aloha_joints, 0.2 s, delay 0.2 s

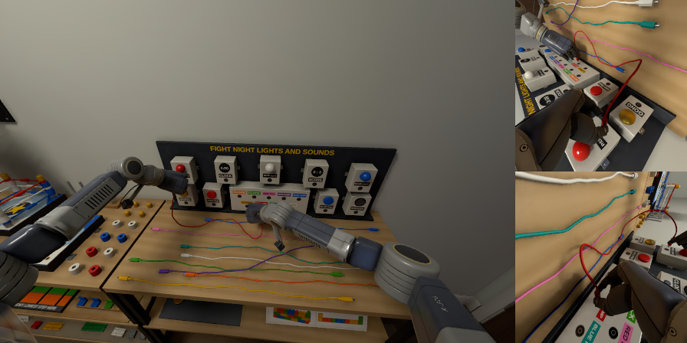R joints 10 68 -87 60 46 -33 -51, 683 42 55, 81 -15 -57, 0 97 -26, 1, tips 13 35 124, 16 58 126, 6 45 65, -10 42 57, -22 41 52. L joints 55 81 -77 63 95 -54 -118, 687 368 184, 80 26 -54, 0 91 42, 1, tips 12 -35 124, 16 -58 125, 7 -45 65, -10 -42 58, -21 -41 53. Torso joints 546. Base. Camera 124 9 628, 84 7 -54, 8 -100 0
[0.962, 1.411, -1.343, 1.107, 1.660, -0.947, -2.054, 0.01, 0.012, -0.035, 0.124, 0.016, -0.058, 0.125, 0.007, -0.045, 0.065, -0.010, -0.042, 0.058, -0.021, -0.041, 0.053, 0.175, 1.183, -1.512, 1.051, 0.801, -0.570, -0.883, 0.01, 0.013, 0.035, 0.124, 0.016, 0.058, 0.126, 0.006, 0.045, 0.065, -0.010, 0.042, 0.057, -0.022, 0.041, 0.052, 0.546, 0.000, 0.000, 0.000]

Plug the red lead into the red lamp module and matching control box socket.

[0.928, 1.419, -1.342, 1.071, 1.648, -0.938, -2.031, 0.00, 0.014, -0.046, 0.121, 0.018, -0.048, 0.122, 0.007, -0.045, 0.064, -0.010, -0.043, 0.056, -0.021, -0.042, 0.052, 0.159, 1.188, -1.512, 1.011, 0.809, -0.548, -0.905, 0.00, 0.016, 0.047, 0.120, 0.017, 0.048, 0.122, 0.006, 0.045, 0.064, -0.010, 0.043, 0.056, -0.021, 0.041, 0.052, 0.546, 0.000, 0.000, 0.000]
